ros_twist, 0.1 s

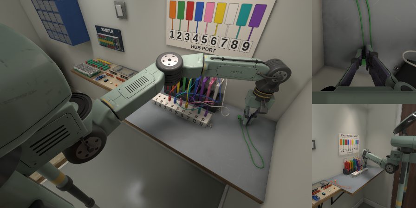R 763 -382 28, 0 0 -100, -29 96 0, 8. Base. Camera 168 -330 534, 58 47 -66, 60 -80 -4

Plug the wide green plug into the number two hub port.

twist: {linear: {x: 0.000, y: 0.000, z: -0.020}, angular: {x: 0.00, y: 0.00, z: 0.00}}
gripper: {position: 0.009}
cmd_vel: {linear: {x: 0.000, y: 0.000}, angular: {z: 0.00}}
